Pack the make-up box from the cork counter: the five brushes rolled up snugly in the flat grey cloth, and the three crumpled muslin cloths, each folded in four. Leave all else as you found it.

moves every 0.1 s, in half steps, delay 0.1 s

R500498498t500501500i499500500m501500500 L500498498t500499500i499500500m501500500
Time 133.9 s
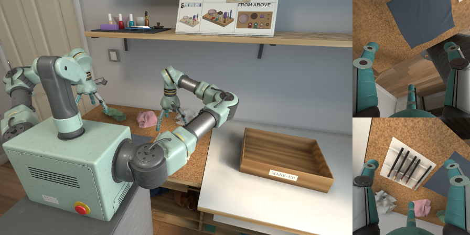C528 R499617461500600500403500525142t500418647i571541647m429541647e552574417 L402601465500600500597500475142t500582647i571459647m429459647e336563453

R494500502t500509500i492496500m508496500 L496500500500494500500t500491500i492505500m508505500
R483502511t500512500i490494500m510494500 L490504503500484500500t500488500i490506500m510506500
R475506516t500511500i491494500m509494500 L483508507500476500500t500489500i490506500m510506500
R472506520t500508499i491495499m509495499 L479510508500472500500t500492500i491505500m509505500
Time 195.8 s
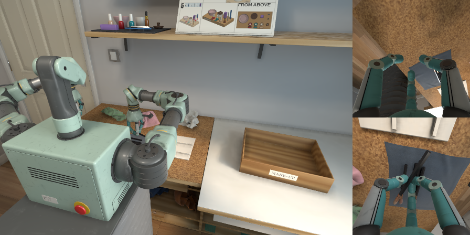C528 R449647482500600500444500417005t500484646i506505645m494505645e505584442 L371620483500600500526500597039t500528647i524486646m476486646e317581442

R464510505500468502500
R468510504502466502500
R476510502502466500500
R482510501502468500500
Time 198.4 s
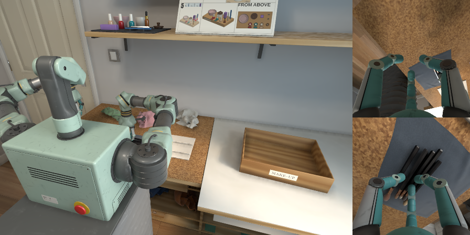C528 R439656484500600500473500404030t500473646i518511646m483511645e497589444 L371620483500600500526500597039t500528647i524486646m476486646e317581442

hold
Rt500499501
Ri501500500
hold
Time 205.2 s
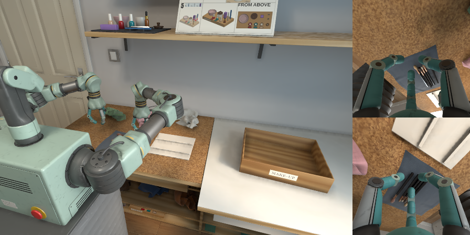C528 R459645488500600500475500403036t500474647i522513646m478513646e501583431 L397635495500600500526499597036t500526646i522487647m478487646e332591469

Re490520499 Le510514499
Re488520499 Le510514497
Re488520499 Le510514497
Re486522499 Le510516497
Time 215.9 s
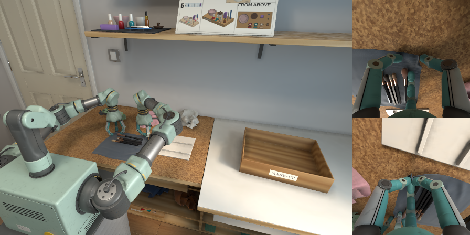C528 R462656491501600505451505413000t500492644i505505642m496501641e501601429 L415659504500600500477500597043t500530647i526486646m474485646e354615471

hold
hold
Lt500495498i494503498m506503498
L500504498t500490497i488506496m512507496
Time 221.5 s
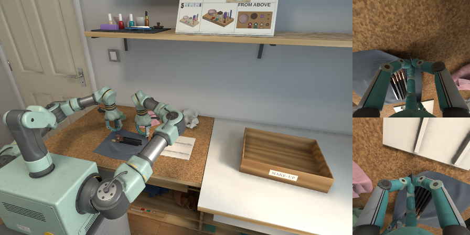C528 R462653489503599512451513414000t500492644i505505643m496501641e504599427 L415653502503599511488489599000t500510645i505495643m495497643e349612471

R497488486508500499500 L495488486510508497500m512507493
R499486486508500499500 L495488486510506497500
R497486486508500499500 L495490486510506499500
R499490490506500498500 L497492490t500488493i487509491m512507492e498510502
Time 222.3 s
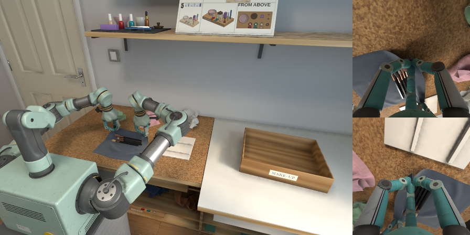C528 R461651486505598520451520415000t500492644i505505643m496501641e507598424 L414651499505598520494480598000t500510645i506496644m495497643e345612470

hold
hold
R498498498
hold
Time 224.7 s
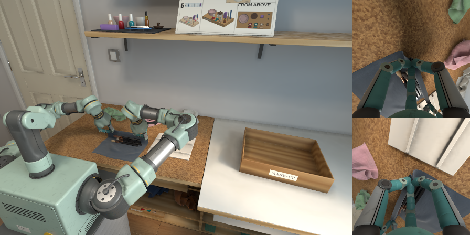C528 R462649477511589544461545420000t500492644i505505643m496500641e516597416 L409649492512589544505455589000t500510645i506496644m495497643e334613469

hold
hold
R499500492502500498500 L497500492502500500500
R497504486 L495504486
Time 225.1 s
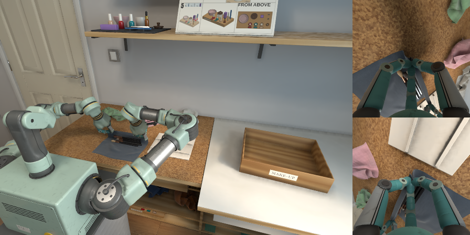C528 R462649476511588546461546420000t500492644i505505643m496500641e516597416 L409649491512588546505454588000t500510645i506496644m495497643e334613469

R495506482504500498500 L493506481504500498500e492496497
R495506482506500498500 L493506481506500498500
R493506481506502498500 L493506481506500498500
R494506479506502498500 L496506480506500498500e496492498
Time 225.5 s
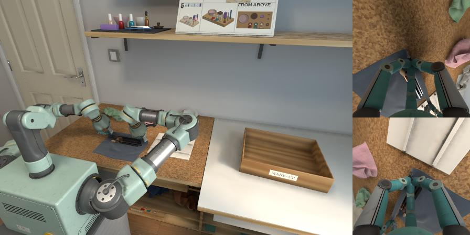C528 R461650474512587548462549421000t500492644i505505643m496500641e517597416 L409650488513587548505452587000t500510645i506496644m495497643e333612469

R493506481504500498500 L493506481e498494498
R495506482504500498500m521490483 L493506481504500500500
R495506482 L493506481504500500500
R497506482 L495506482
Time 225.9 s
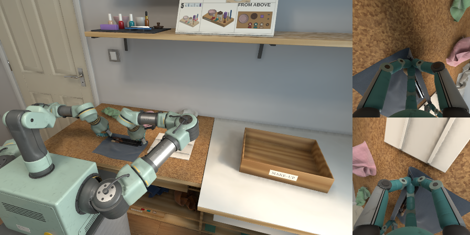C528 R460652471513585551462552423000t500492644i505505643m496500641e517598416 L408652485514585551505449586000t500510645i506496644m495497643e332611468

R497506482 L495504484
R497506484 L495504484
R495506484 L495506484
R495504484 L495506484
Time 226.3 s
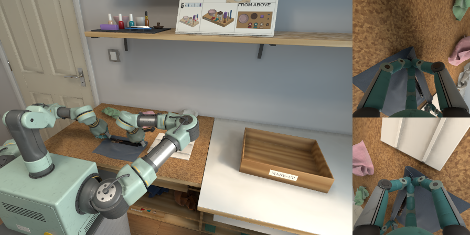C528 R459653468513585551462552423000t500492644i505505643m496500641e517598416 L407653482513585551505448585000t500510645i506496644m495497643e332611468

R495504484 L495506484
R497504484 L495504484
R497506484 L495504486
R497504486 L495504486
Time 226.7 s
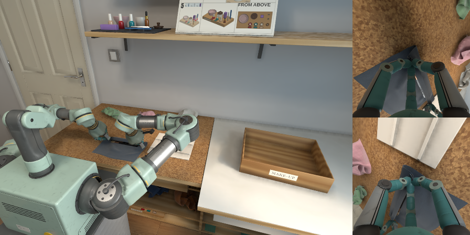C528 R459654466513585551462552423000t500492644i505505643m496500641e517598416 L407655480514585551505448585000t500510645i506496644m495497643e332612469

R497502490
R498500494
hold
hold
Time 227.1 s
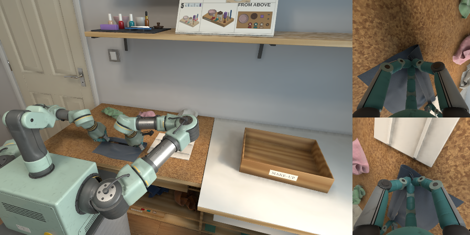C528 R458655464513585551462552423000t500492644i505505643m496500641e517599416 L406655479513585551505448585000t500510645i506496644m495497643e332612469

hold
R500498494 L498500494
R499500492 L497502492
R499502490 L495504490
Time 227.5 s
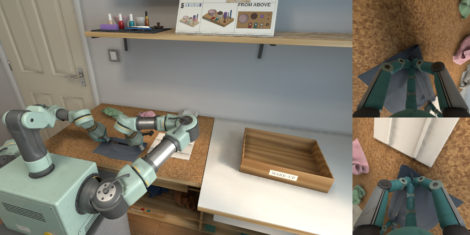C528 R458655464513585551462552423000t500492644i505505643m496500641e517599416 L406655479513585551505448585000t500510645i506496644m495497643e332612469

R499504490 L495504492
R499506492 L496504494
R500506494 L496504496e496502500
R500506494 L498506496e500492498
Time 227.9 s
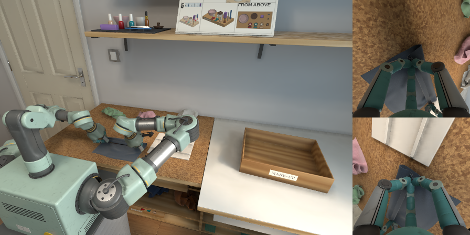C528 R458656463513585551462552423000t500492644i505505643m496500641e518599416 L406656477514585551505448585000t500510645i506496644m495497643e332612469

R500506496 L498506496e498490498
R498506496 L500506496
R498508498 L500506496
R498508498 L500508498
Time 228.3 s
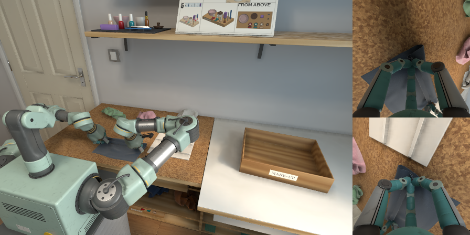C528 R458658462513585551462552423000t500492644i505505643m496500641e517600417 L406658477513585551505448585000t500510645i506496644m495497643e332611468

R498508498 L500508498
hold
R498500498
hold
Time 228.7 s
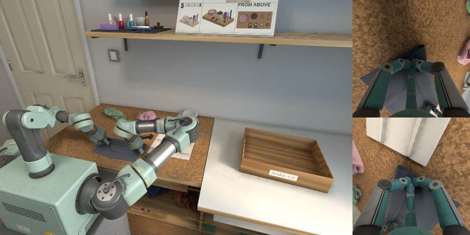C528 R458659462513585551462552423000t500492644i505505643m496500641e517601417 L406659477513585551505448585000t500510645i506496644m495497643e332612469

hold
L500498498
hold
hold
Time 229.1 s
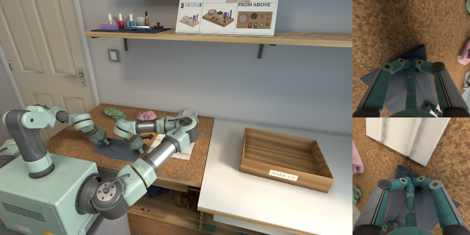C528 R457659462513585551462552423000t500492644i505505643m496500641e517601417 L406659477513585551505448585000t500510645i506496644m495497643e332612469

hold
hold
hold
hold
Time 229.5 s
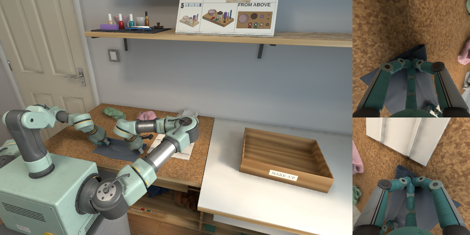C528 R457659462513585551462552423000t500492644i505505643m496500641e517601417 L406659477513585551505448585000t500510645i506496644m495497643e332612469

hold
hold
hold
hold
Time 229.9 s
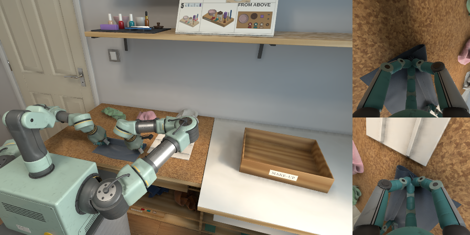C528 R457659462513585551462552423000t500492644i505505643m496500641e517601417 L406659477513585551505448585000t500510645i506496644m495497643e332612469

hold
hold
hold
hold
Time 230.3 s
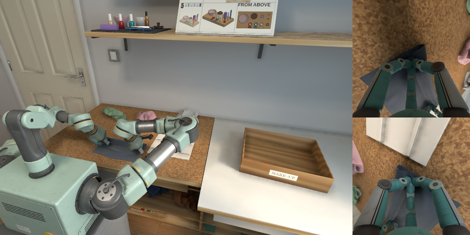C528 R457659462513585551462552423000t500492644i505505643m496500641e517601417 L406659477513585551505448585000t500510645i506496644m495497643e332612469

Rt500519488i479486482m520490485 L500496498t500488494i488508492m511506493
R498496496t500510494i488491491m511496494 L500496496t500494497i495504496m504502497
Rt500493501i506502501m493506503 L498494494t500507500i508496501m491495502
R496494494t500486503i515506504m485511506 L499494492t500513501i514493502m485491503
R497494492t500485503i516508504m484512506 L497494492i513493503
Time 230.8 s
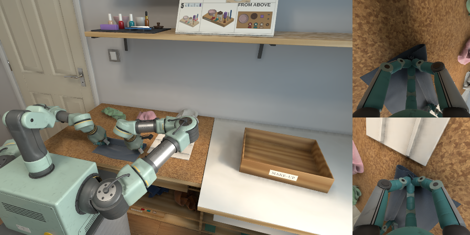C528 R457659462513585551462552423000t500490644i506505643m495501642e517601417 L406659476513585551505448585001t500510644i507496644m494497643e332612469

R499492490t500494501i509505503m491506503 L497494492t500505501i507497502m494496502
R501492488498500502500t500492500i514509502m491505501 L495492490496498500500t500508500i512493502m491495501
R501490486494502502500t500493500i516510502m492505500 L495488490492498499500t500508500i514491502
R501484486492502503500i516510502 L493482489490498501500i514490501
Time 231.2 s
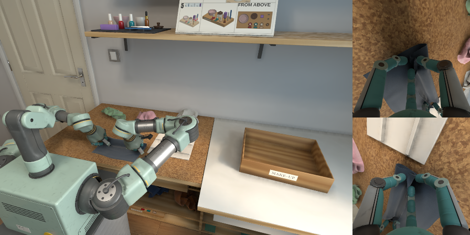C528 R457658461513585550462551423032t500475647i520510645m479512647e517600416 L405658475513585550504449586032t500525646i520490645m479488646e332611468

R503480484490502503500i513508501m497502500 L491480491490498501500i511492501m497498500
R503476484492502503500i508506501 L491476489490498501500
R503474484492504503500i500501500 L491476489490498501500i499501500
R501476484492504503500i494497500 L491476487490498501500i495503500
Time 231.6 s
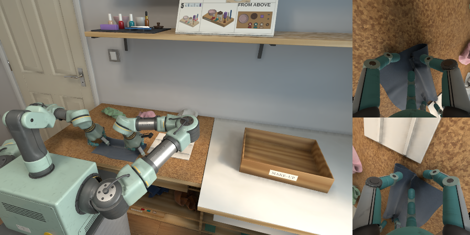C528 R457656459512588546460547421049t500470647i533519647m474515647e518599415 L404656474512588546503454588048t500530646i532481646m475485646e331610468

R499476482490502505500i493496500 L489476487490496501500i495504500
R497480482486502505500 L489478487486496503500
R496480480481504507500 L489482487482496505500i498501500
R494482479477504506500 L491484485478496504500
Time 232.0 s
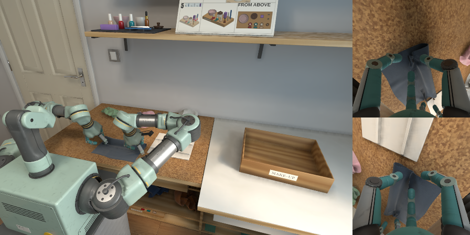C528 R458652456510591540457541419045t500470647i527516647m474515647e519597414 L402652471511591540502460591044t500530646i527485646m474485646e330607467

R492484477477504508500 L489484483478496504500
R492484475477504508500 L489484481476496504500
R492486473477504508500 L487484481476496504500
R490486471475504506500 L487486481475496506500
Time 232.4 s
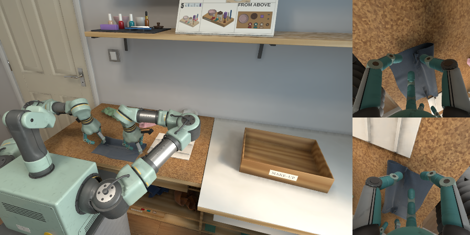C528 R456649451507596526453526415044t500470647i526515647m474515647e518596414 L400649468507596525501475597044t500530646i526485646m474485646e329606467

R490488473477504506500 L487486481478496504500
R491490481 L491490485
R497494490 L497494492492498501500
R498496494498500500500 L498498496498500502500
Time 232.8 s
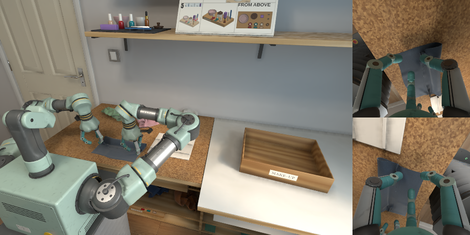C528 R455648447504599515451515414044t500470647i526515647m474515647e518595414 L398648465504599514499486599044t500530646i526485646m474485646e329606467

L500498496
R500498498
hold
hold
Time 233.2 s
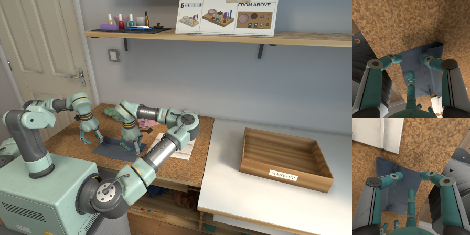C528 R455648447504599514451514414044t500470647i526515647m474515647e518595414 L398648465504599513499487599044t500530646i526485646m474485646e329606467

hold
R500500500
hold
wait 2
R492510495494500502500 L501510492496500502500
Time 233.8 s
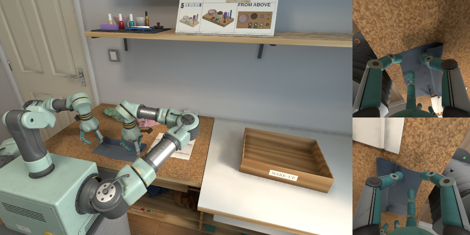C528 R455648447504599514451514414044t500470647i526515647m474515647e518596414 L398648465504599513499487599044t500530646i526485646m474485646e329606467

R484520493490500503500 L501522486490500503500
R481530493486500505500 L501530482486500503500
R480530495486500505500 L503530482486500503500
R484528495486500505500 L503526486486500503500
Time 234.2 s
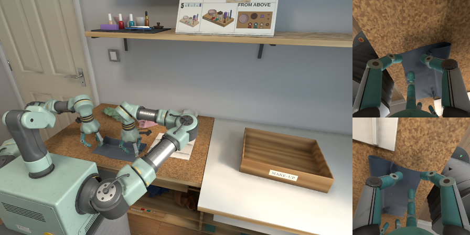C528 R452652446502600506451506413044t500470647i526515647m474515647e516599417 L399652462502600506500494600044t500530646i526485646m474485646e330609468

R488524495486500503500 L503524488486500503500
R492520495 L501522492
R494518496 L500520494496500502500
R496516496 L498518496
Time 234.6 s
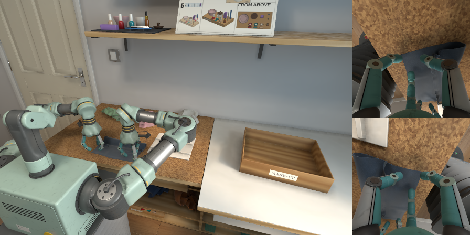C528 R450656445500600500451500413044t500470647i526515647m474515647e515602419 L399656461500600500500500600044t500530646i526485646m474485646e331612468

R498516496 L500514496
R498514498 L500512496
R498512498 L500510498
hold
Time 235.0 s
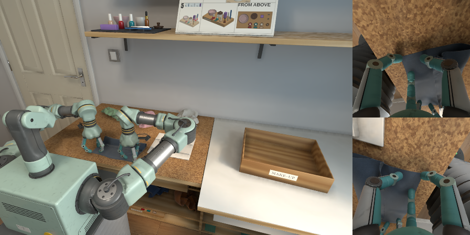C528 R450659445500600500451500413044t500470647i526515647m475515647e515604420 L399659460500600500500500600044t500530646i526485646m474485646e331614469

hold
Ri499500500m499500500
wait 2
Rt500503499i497498499m502498499 L500504498t500498499i497502499m503502499
R498506500t500508497i491495497m509495497 L500504500t500492498i490506497m510506497
R498506502t500513495i484491494m515491494 L502504500t500487496i483510493m517510493
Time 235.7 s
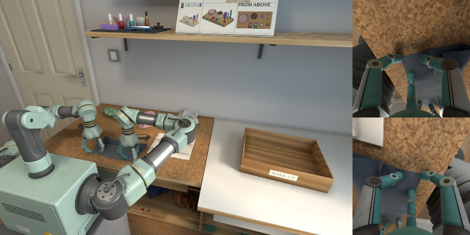C528 R450659445501600500451501413043t500471646i526515646m475514646e515604420 L399660460500600500500500600042t500529646i526485646m475486646e331615469

R498504502t500515495i482490492m517490493 Lt500487495i482510492m518510492
Rt500512496i486492494m513493494 L502500500t500489496i487507494m514508494
R498498500t500508498i491495497m508495497 Lt500492498i492504497
Rt500506499m506497499 L502496498i495503499m505503499
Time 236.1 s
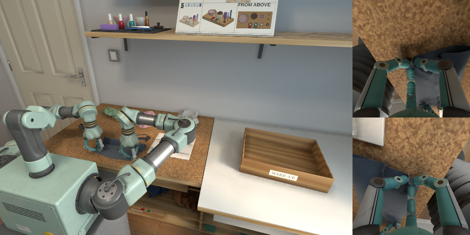C528 R450660446500600500451500413008t500485641i509505639m491505640e515605421 L399660461500600500500500600006t500515641i508495639m492496639e331615469

R498498502i495497499 Lt500496500i494503499m506503498
Rt500506499i494497498m507497498 L502498500t500495499m507503497
R498498500i493497497m508497497 L502498500t500494499i493503498m508503497
R498498500t500506498m508496496 L504498500t500494498i492503497
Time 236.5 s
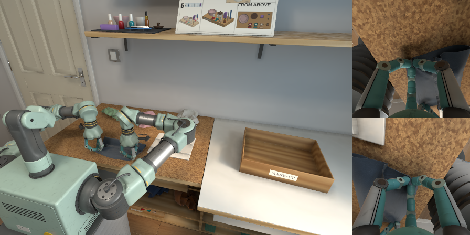C528 R449660446500600500451500413004t500489642i508504641m492504641e514605421 L400660461500600500500500600003t500512642i508497641m492497641e332615469

R498498500t500507498i491496496m509496496 Lt500493498i492504496m509504496
R498498502t500507497m509495495 L502498500t500492497i490505495m510505495
R498498502t500508497i490495495m510495495 L502498500
Ri489494494m511494494 Lt500492496i489506494m511506494
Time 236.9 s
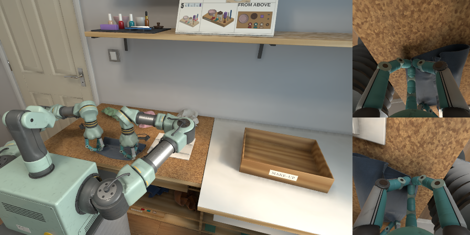C528 R449660446500600500451500413003t500490643i508504642m492504642e514604421 L400660461500600500500500600003t500511643i507496642m492496642e332615469

R498500502t500508496 L504500500t500491496m512506494
R496500504t500509496 L504500500m512506493
R496500504 L506500502
R496500504i488494493m512493493 Lt500491495i488507493
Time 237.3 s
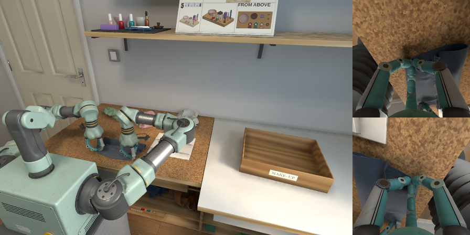C528 R449660447500600500451500413003t500490643i508504642m492504643e514604421 L401660461500600500500500600002t500510644i507496643m492496643e333615469

L504500500m513507492
Rt500509495
hold
hold
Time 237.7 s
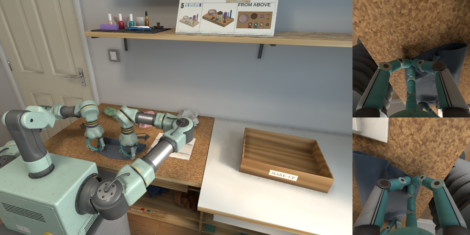C528 R449660447500600500451500413002t500491644i508504643m493504643e513604422 L401660462500600500500500600002t500510644i507496643m492496643e333615469

R500494498 L500494500
R502488498502500500500 L498486500502500498500
R502482498504500500500 L498482500504500498500t500490495
R502478496 L496478498
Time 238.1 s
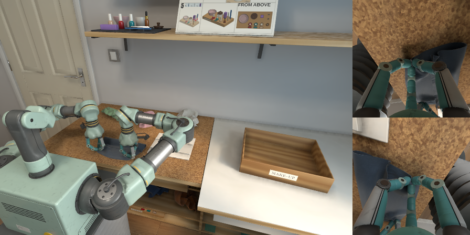C528 R449659448500600500451500413002t500490644i508504643m493504643e513604422 L401659462500600500500500600002t500511644i507496643m492496643e333614469

R502478496504500498500 L496478498504500498500
R502480496504500498500 L496478498504500498500
R502480498506500498500 L498480498504500498500
R502480498 L498480498504500500500
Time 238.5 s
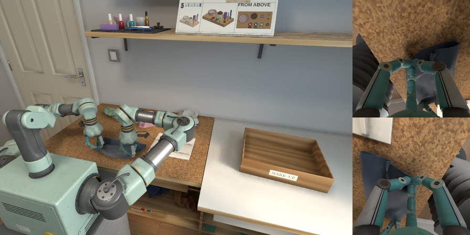C528 R449656447501600503451503413002t500490644i508504643m493504643e514602421 L401656462501600503500497600002t500510644i507496643m492496643e332612469

R502480498506500498500 L498480500506500500500
R502480498506500498500 L500480500506502498500
R502480500506498498500 L500480502506502498500
R502480504506498498500 L500480504506502498500
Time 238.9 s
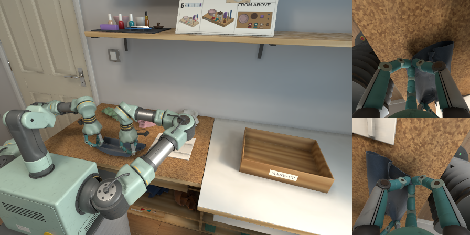C528 R450653448502600507451507413002t500490644i508504643m493504643e514599419 L400653462502600506500494600002t500510644i507496643m492496643e332609468

R504480506506498498500 L500480506508502499500
R503482508506498496500 L501480508508502499500
R505482510506498496500 L501482510506502498500
R505482512506498496500 L501482510506502498500
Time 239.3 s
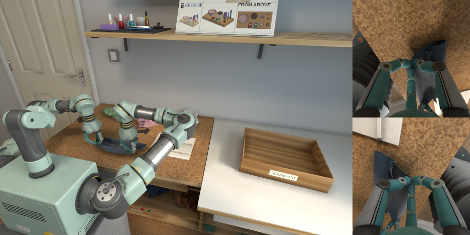C528 R450650449503599510452510413002t500490644i508504643m493504643e514596418 L401650464503599511501489599002t500510644i507496643m492496643e332606468

R505482512506498498500 L501482512506502498500
R505482512508498499500 L503480512508502499500
R505480514508498499500 L503480514
R505482514 L503482514506502498500
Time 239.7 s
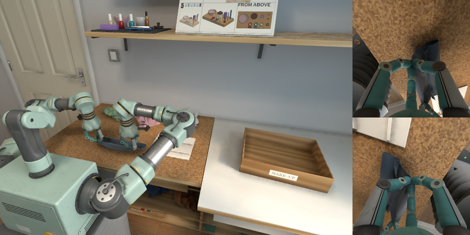C528 R451647451504599514453514413002t500490644i508504643m493504643e514595418 L401647466504599514502486599002t500510644i507496643m492496643e331604467

R503486510504500498500
L502494504504500498500
hold
hold
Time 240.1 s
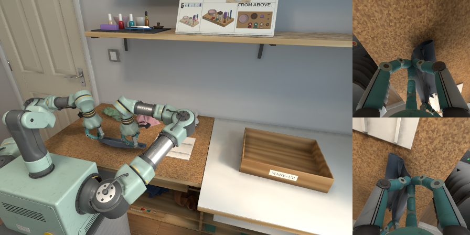C528 R452645454505599517454517413002t500490644i508504643m493504643e513593417 L402645468505599517503483599002t500510644i507496643m492496643e331603467

hold
hold
hold
hold
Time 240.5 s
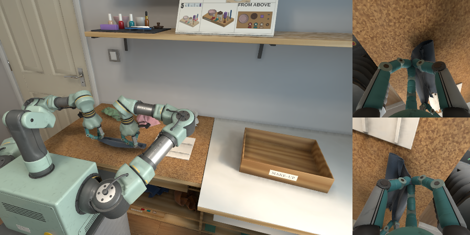C528 R452645454505598517454517413002t500490644i508504643m493504643e513593417 L402645468505598517502483599002t500510644i507496643m492496643e331603467

hold
R500494500 L500494500
R502492504 L500490502
R502488506 L500488504
R502488506 L500488506
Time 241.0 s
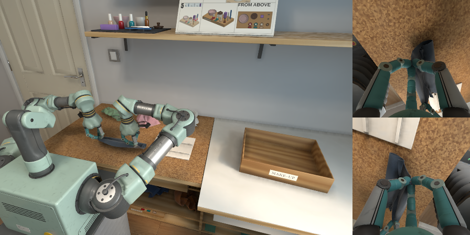C528 R452645454505598517454517413002t500490644i508504643m493504643e513593417 L402645469505598517502483599002t500510644i507496643m492496643e331603467

R502488506 L502488506
R502488504 L502488506
R502488504 L502488504
R502488504 L502488504
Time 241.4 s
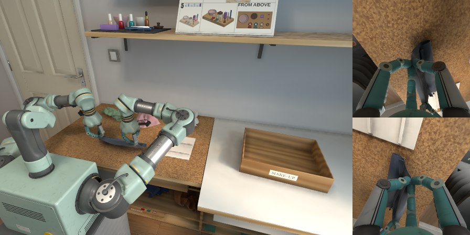C528 R452643456505598517454517413002t500490644i508504643m493504643e513591417 L402643470505598517502483599002t500510644i507496643m492496643e332601466

R504488506 L502486506
R504488506 L500486506
R502488506 L500488506
R502488504 L500488504
